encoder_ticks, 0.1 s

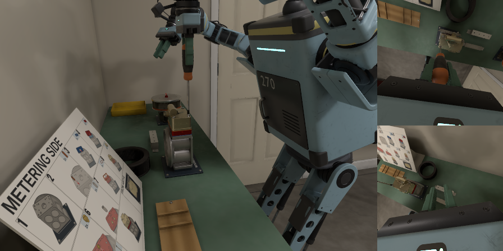R joints 145 73 -104 121 -81 65 18, 466 -282 1212, 54 35 -77, 54 -84 0, 20. L joints 149 15 -108 94 -49 83 70, 410 26 1213, 1 -2 -100, 1 -100 2, 29. Torso joints 478. Base. Camera 556 735 1276, -19 -92 -35, -98 21 -3
3693,2875,861,3426,1129,2784,2255,20,3749,2219,815,3121,1489,2987,2848,29,478,0,0,2048

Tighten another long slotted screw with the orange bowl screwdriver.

3693,2874,861,3425,1129,2784,2255,20,3734,2217,832,3118,1474,3000,2774,11,478,0,0,2048
